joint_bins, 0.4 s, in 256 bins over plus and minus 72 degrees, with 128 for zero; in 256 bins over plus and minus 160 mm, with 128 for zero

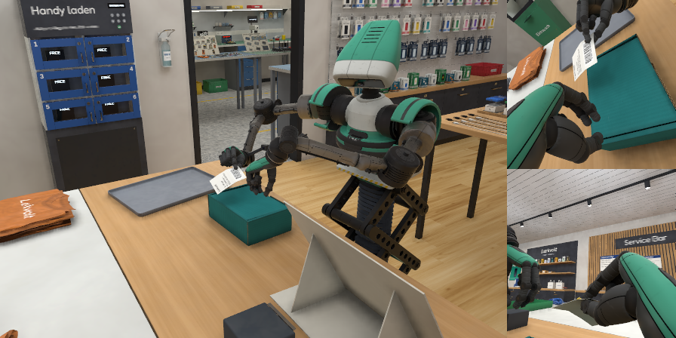R joints 81 66 -97 107 82 37 24, 578 -128 191, 51 82 -27, 55 -7 83, 0, tips 14 38 124, 17 48 124, 6 45 63, -10 43 56, -22 42 51. L joints 86 29 -60 72 -86 78 142, 599 63 173, 1 -2 -100, -24 97 -2, 16, tips 15 -34 123, 23 -64 125, 6 -66 124, -10 -40 63, -21 -39 57. Torso joints 221. Base. Camera 1308 1048 706, -53 -77 -35, -82 57 -2

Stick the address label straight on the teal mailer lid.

129 125 122 128 120 131 142 0 127 127 128 128 128 128 128 128 128 128 128 128 128 128 128 129 121 126 122 126 126 129 62 128 135 129 128 126 128 128 128 129 128 128 131 128 128 131 128 128 128 128
